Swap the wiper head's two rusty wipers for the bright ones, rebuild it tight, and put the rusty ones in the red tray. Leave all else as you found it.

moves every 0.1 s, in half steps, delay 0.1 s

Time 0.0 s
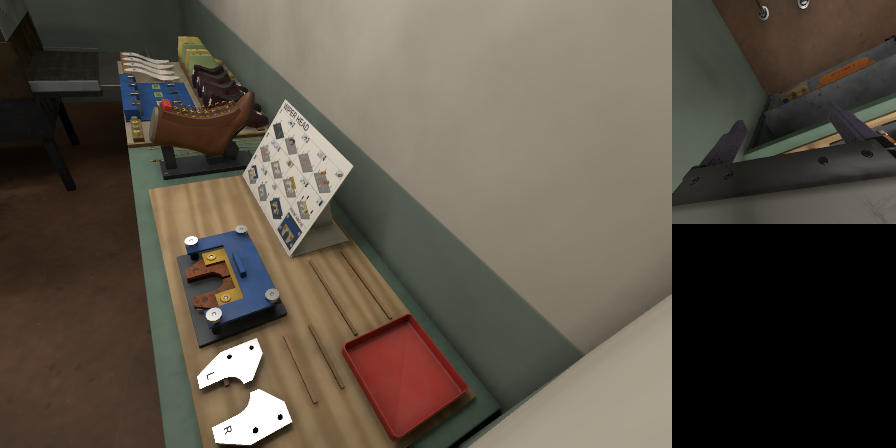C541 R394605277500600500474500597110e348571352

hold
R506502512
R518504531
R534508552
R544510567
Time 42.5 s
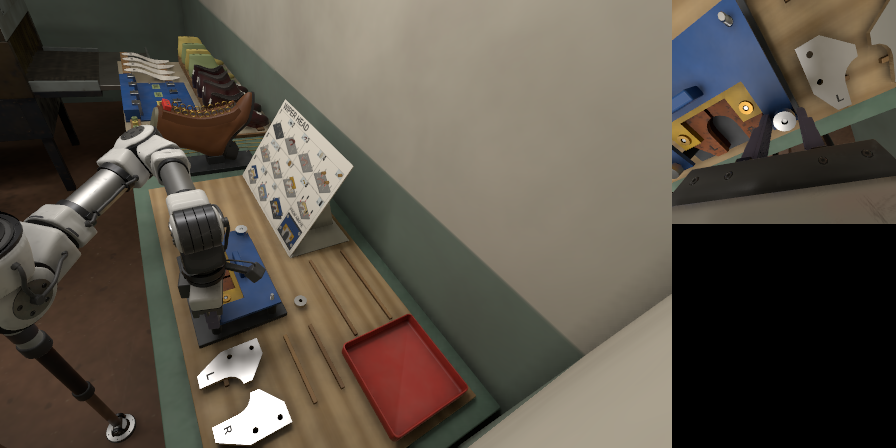C541 R457641334500600500514500401036e405596406

R500500500502620499500e500498500
R500502500500622500500e504504498
R500500500500622500500e496494500
R500500500500622500500e502504499
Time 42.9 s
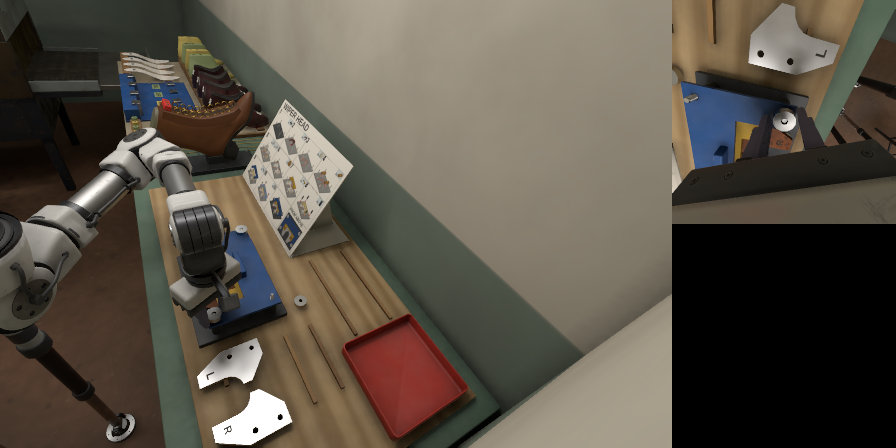C541 R457642334500600500434500425036e405598406

R500500500502622499500e499492498
R500500500500622500500
R500500500500620500500e498500501
R500500500500620500500e501496497
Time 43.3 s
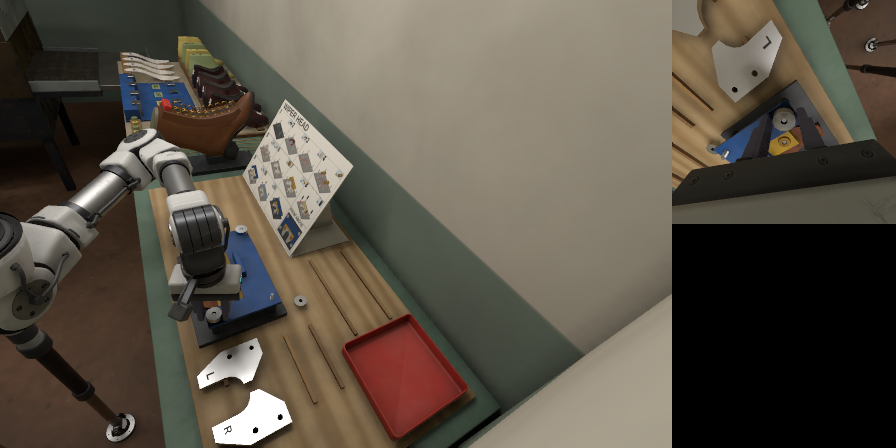C541 R457641334500600500401500490036e406598406

R500500500502622499500e496488500
R500500500502622499500e502502499
R500500500500622500500e500500500
R500500500501622502500e500494500
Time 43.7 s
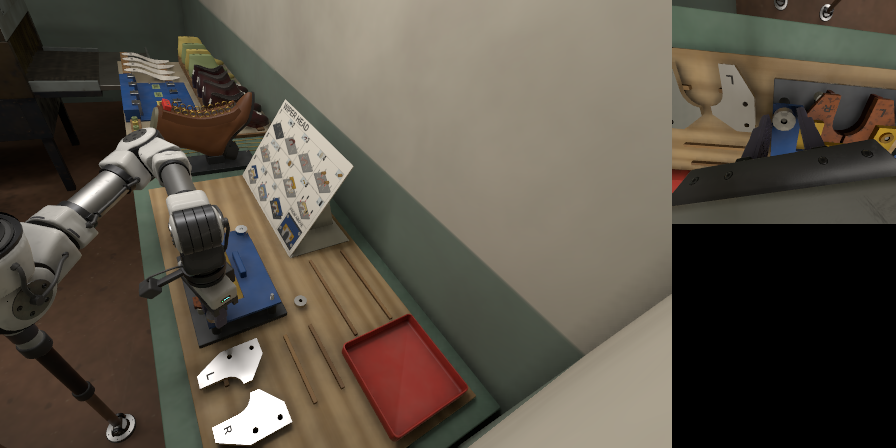C541 R457641334500600500435500576036e405598406

R500500500500622500500e500500500
R500500500502614499464e503506501
R500500500502576499500e499502503
R500500500500534500500
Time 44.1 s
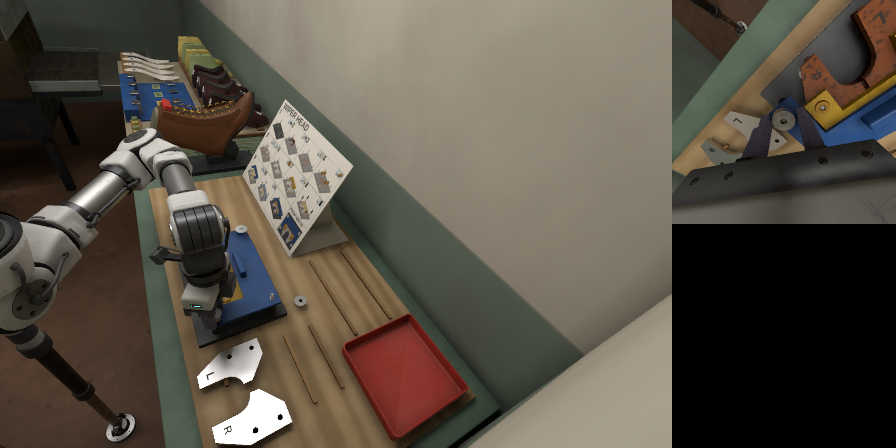C541 R457641334500600500510500600036e405598406

hold
hold
hold
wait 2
R500500500500450500500
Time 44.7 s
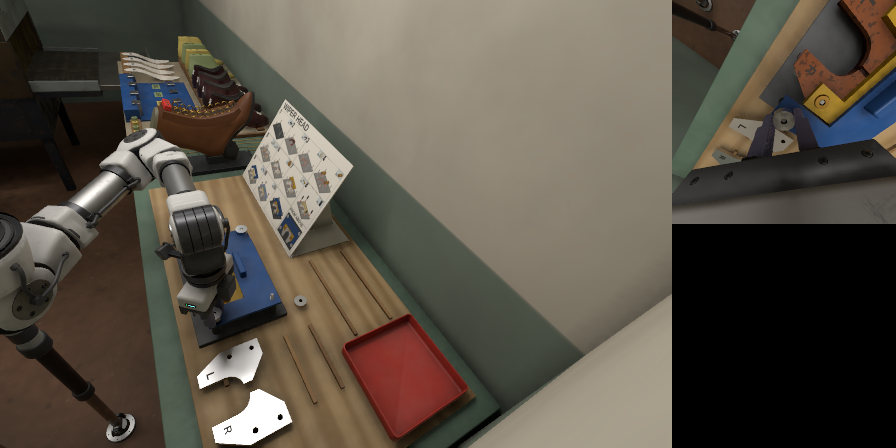C541 R457641333500600500517500599027e406598406

R500500500500402500500
R500500500500376500500e476438492
R500500500498376501500
R500500500498374501500
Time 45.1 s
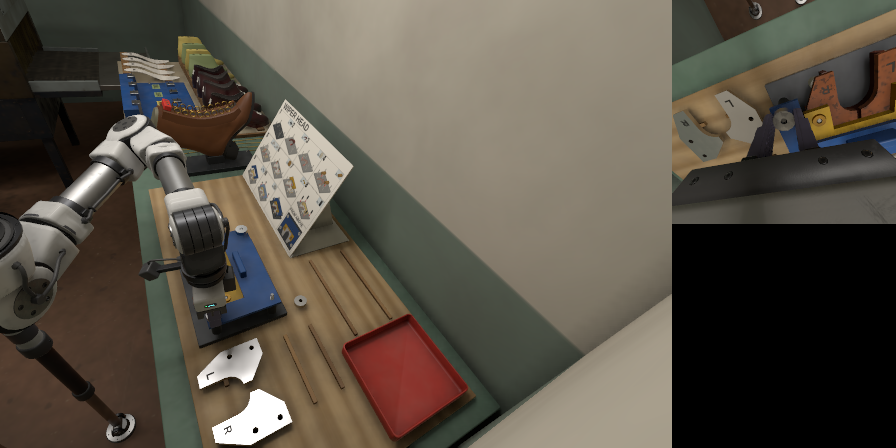C541 R457641333500600500453500588027e403591405

R500500500500374500500e484458490
R500500500499374498500e488478495
R500500500499376498500e497498499
R500500500499374498500e498502501
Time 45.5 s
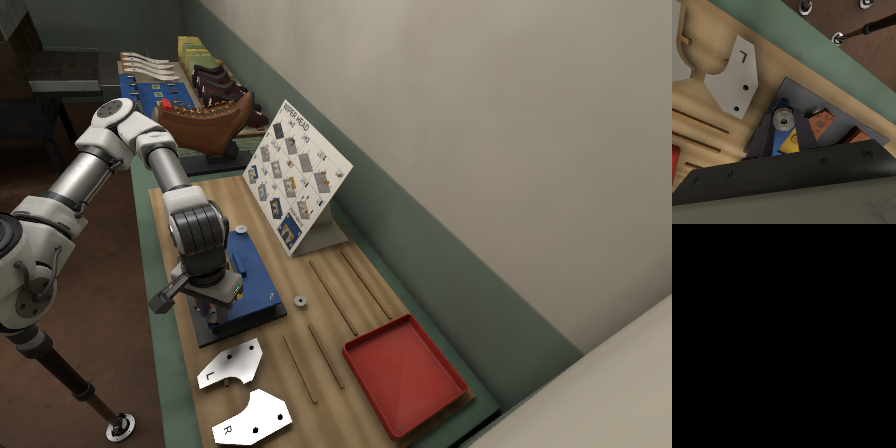C541 R457641333500600500402500520027e400582403

R500500500499374498500e496500502
R500500500499374498500e499506503
R500500500499374498500e498502501
R503500501499374498500e497500499
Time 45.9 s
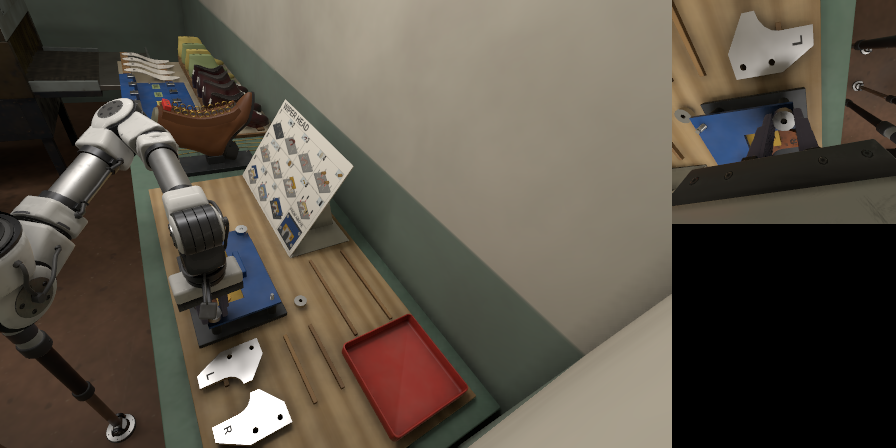C541 R457641333500600500422500437027e400582403

R503500501499374498500e497498499
R503500501499374498500e496498500
R503500501499374498500e499504503
R503500501499374498500e498502501
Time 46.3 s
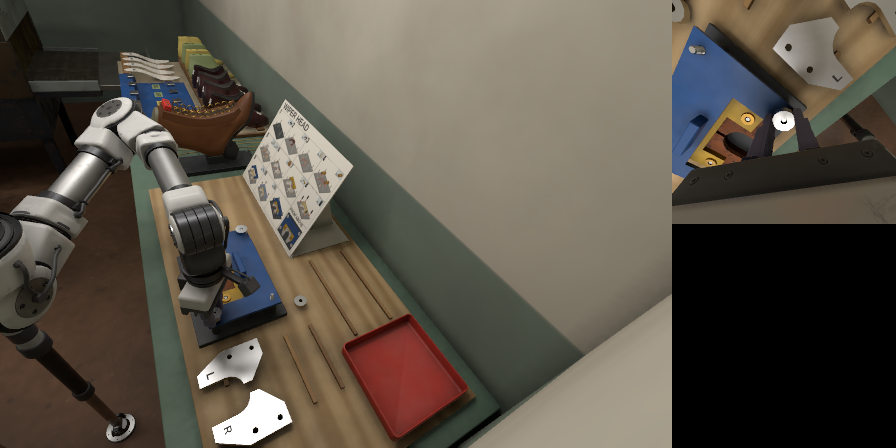C541 R457641333499600500489500401027e400582403

R501500502499374498500e498498496
R501500502499374498500e498506501
R501500502499374498500e497502499
R501500502499374498500e496500500
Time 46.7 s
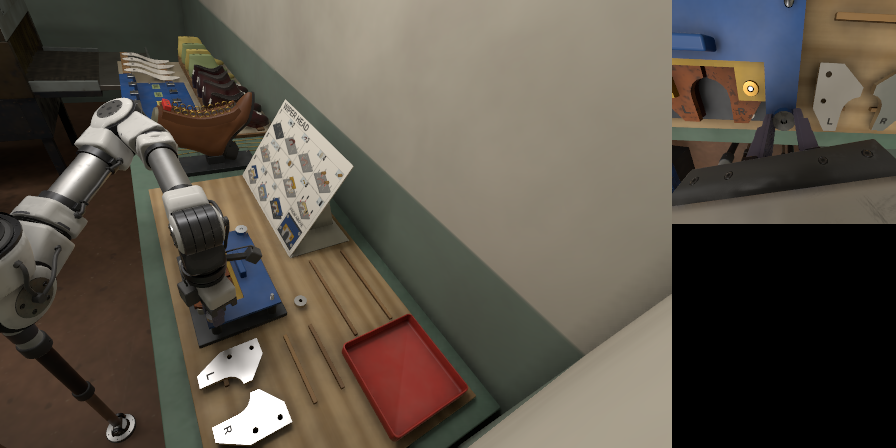C541 R457641333499600500577500436027e400582403

R501500502500382500510
R501500502500422500509e490478494
R501500502502472499500
R501500502502538499500
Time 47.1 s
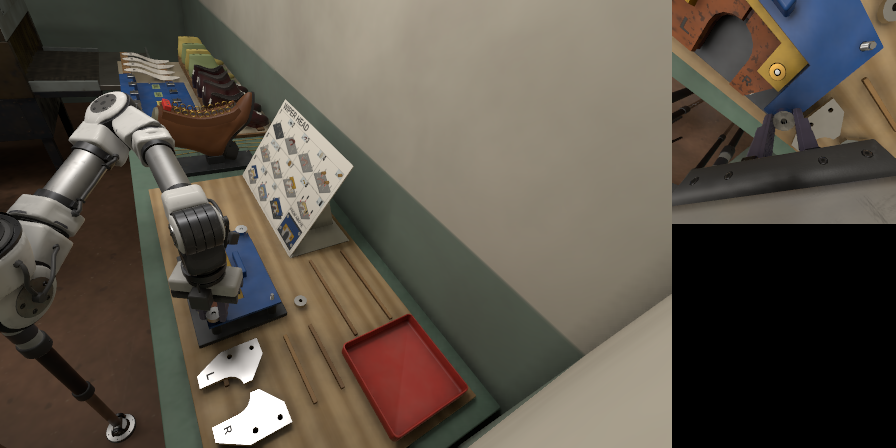C541 R457641333500600500600500498027e398579402

R501500502500590500500
R500500500500618500500e522568520
R500500500500622500500
R499500498500622500500
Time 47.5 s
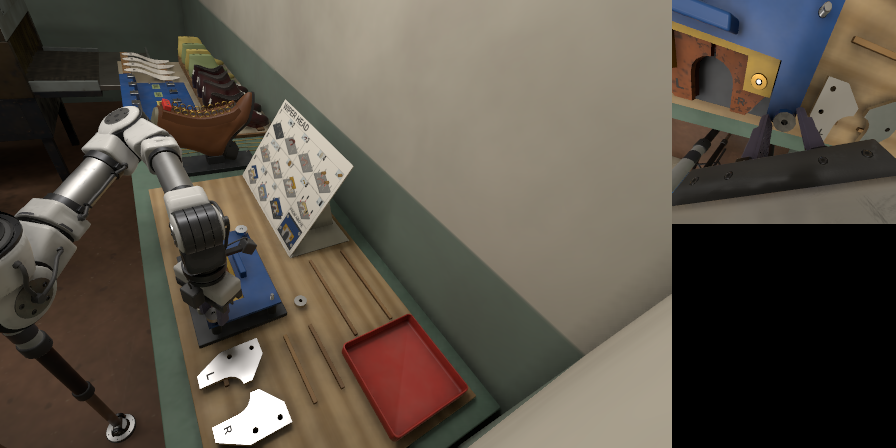C541 R457641334500600500581500441036e401586404

R500500500500620500500
R500500500500620500500e516542505
R500500500502622499500e510520502
R500500500502622499500e500498500
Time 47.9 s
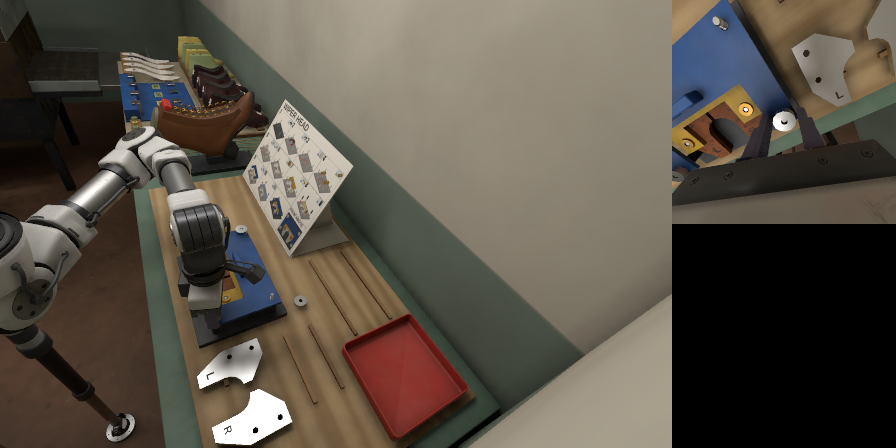C541 R457641334500600500509500400036e405597406

R500500500500622500500e498500501
R500500500500622500500e497496499
R500500500500622500500e504504498
R500500500500622500500e497494499
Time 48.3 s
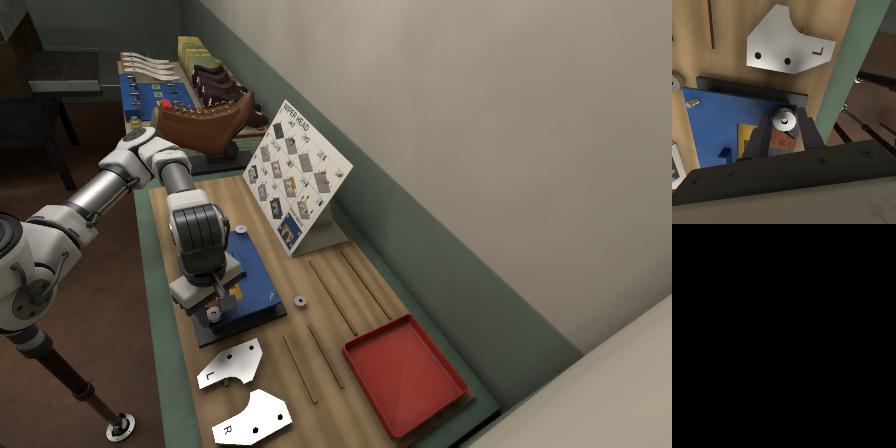C541 R457641334500600500430500429036e405598406

R500500500500620500500e501508502
R500500500502620499500e500498500
R500500500502622499500e504508500
R500500500500622500500e499496498
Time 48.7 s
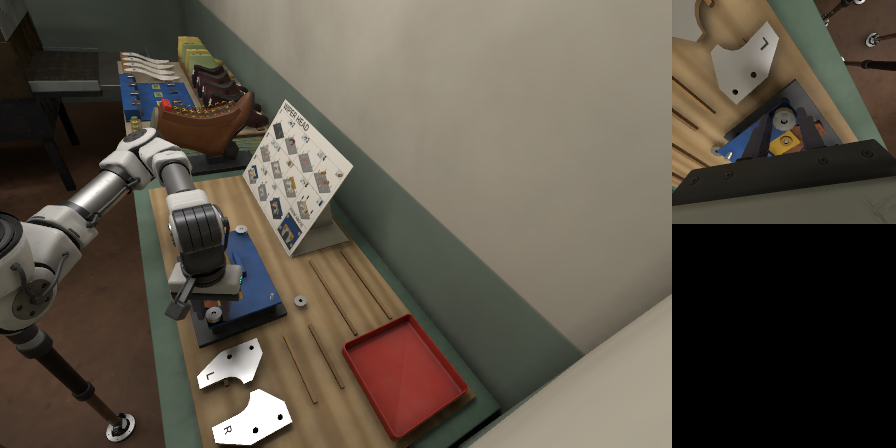C541 R457641334500600500400500495036e405598406

R500502500501622502500e502498499
R500500500500622500500e497492499
R500500500500622500500e502504499
R500500500500622500500e500500500
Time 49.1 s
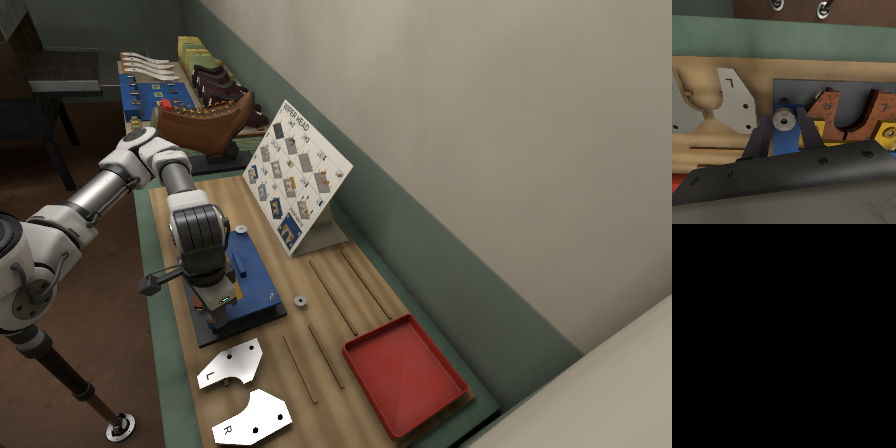C541 R457641333500600500439500579036e405598406

R500500500502614499464e502500499
R500500500502576499500
R500500500500534500500e500500500
R500500500
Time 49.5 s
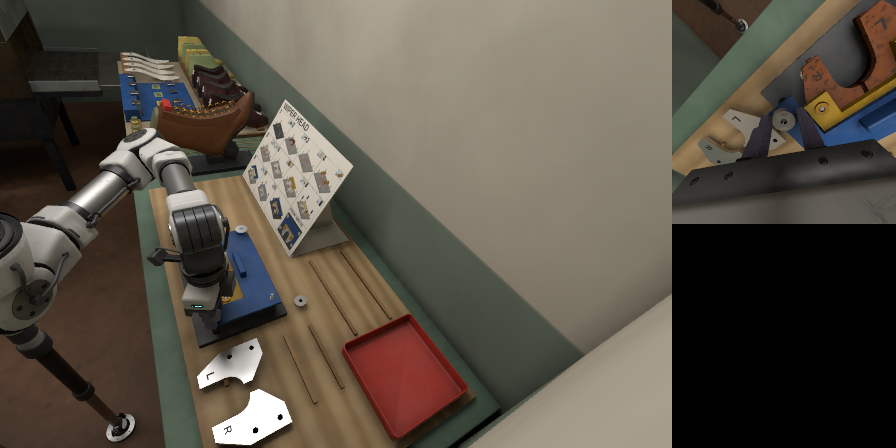C541 R457641334500600500500500600033e406598406

hold
hold
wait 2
R500500500500450500500
R500500500500400500500
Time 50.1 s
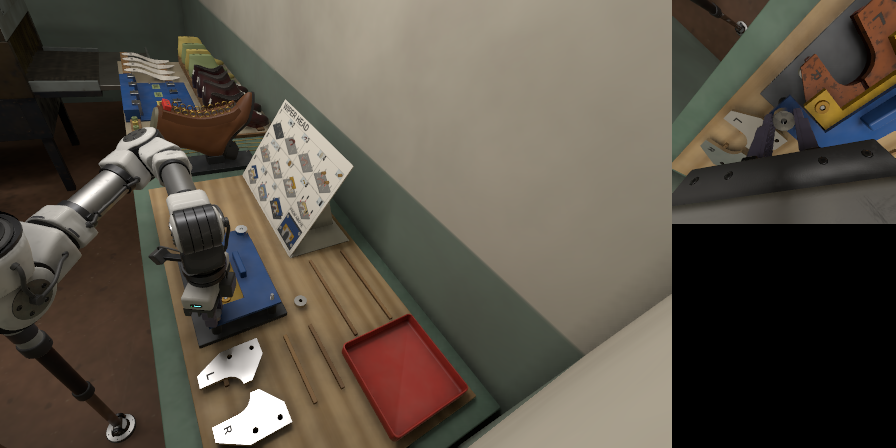C541 R457641333500600500499500600027e405598406

R500500500500376500500
R500500500500376500500e472434490
R500500500500374500500
R500500500500372500500e485464492
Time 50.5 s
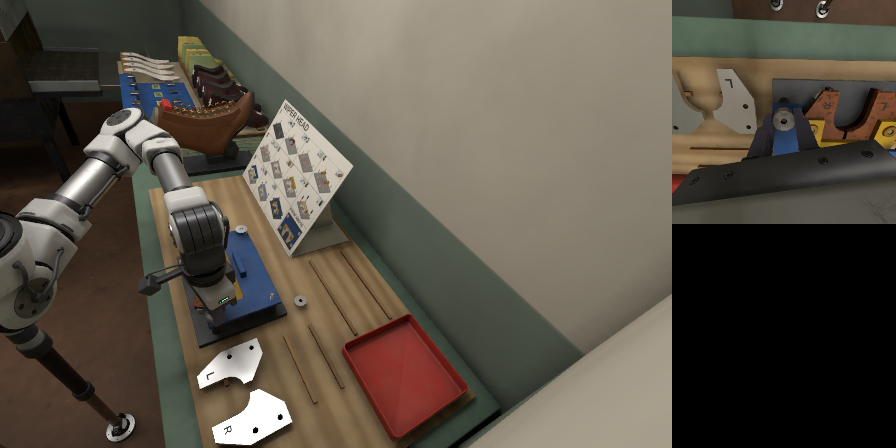C541 R457641333500600500424500565027e401587405

R500500500497374499500e495496498
R500500500499374498500e498500501
R500500500499374498500e498502501
R500500500497374499500e497502499
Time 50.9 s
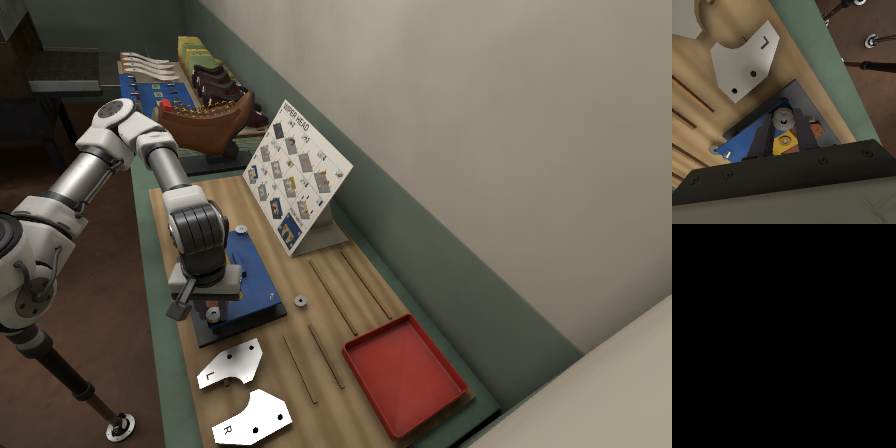C541 R457641334500600501402500482027e400582403

R500500500499374498500e498502501
R502500499499372498500e498502501
R503500501499372498500e495494498
R503500501499374498500e497498499
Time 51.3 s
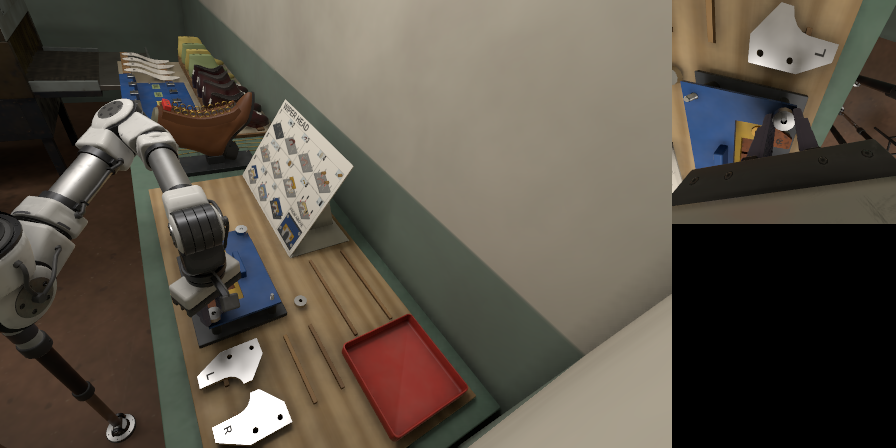C541 R457641333500600500453500412027e400582403

R503500501499374498500e499504503
R503500501499374498500e498500501
R503500501499372498500e498502501
R501498502499372498500e496500500
